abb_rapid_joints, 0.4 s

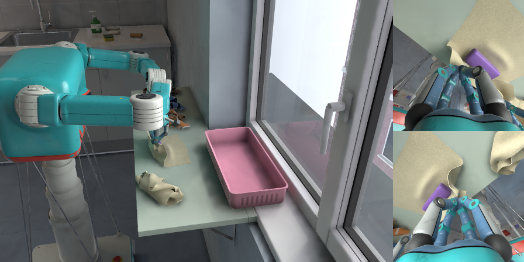R joints 86 36 -80 102 97 -84 -98, 387 -74 94, -16 0 -99, -99 0 16, 0, tips 0 -6 122, 4 0 122, 0 5 127, -8 0 125. L joints 74 32 -66 103 -92 96 83, 375 68 85, -17 0 -98, 98 -1 -17, 0, tips 0 8 123, 7 0 124, 0 -5 122, -6 0 124. Torso joints 385. Base. Camera 335 -1285 768, 15 87 -47, 98 -18 -1
T_ROB_R: MoveAbsJ [86.5,36.3,-79.6,101.9,97.3,-83.9,-98.5], vmax, fine, tool0;
T_ROB_R: g_MoveTo 0.0;
T_ROB_R: Set_thumb [0.0,-5.6,121.6];
T_ROB_R: Set_index [3.9,0.0,122.1];
T_ROB_R: Set_middle [0.0,5.0,127.4];
T_ROB_R: Set_ring [-7.8,0.0,125.3];
T_ROB_L: MoveAbsJ [74.2,31.9,-66.0,102.9,-91.9,95.8,83.2], vmax, fine, tool0;
T_ROB_L: g_MoveTo 0.2;
T_ROB_L: Set_thumb [0.0,8.4,123.3];
T_ROB_L: Set_index [7.1,0.0,124.3];
T_ROB_L: Set_middle [0.0,-5.2,122.4];
T_ROB_L: Set_ring [-6.1,0.0,124.2];
Set_torso [384.8];
Set_base [0.0,0.0,0.0];

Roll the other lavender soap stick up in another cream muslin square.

T_ROB_R: MoveAbsJ [84.8,32.9,-79.5,90.2,100.7,-86.5,-107.1], vmax, fine, tool0;
T_ROB_R: Set_thumb [0.0,13.5,107.6];
T_ROB_R: Set_index [-24.6,0.0,97.9];
T_ROB_R: Set_middle [0.0,-36.2,95.3];
T_ROB_R: Set_ring [25.1,0.0,96.5];
T_ROB_L: MoveAbsJ [74.2,29.6,-66.1,92.4,-89.1,96.6,75.4], vmax, fine, tool0;
T_ROB_L: g_MoveTo 0.0;
T_ROB_L: Set_thumb [0.0,-15.1,106.8];
T_ROB_L: Set_index [-26.8,0.0,95.9];
T_ROB_L: Set_middle [0.0,23.7,98.4];
T_ROB_L: Set_ring [26.0,0.0,96.4];
Set_base [-0.1,0.0,0.0];
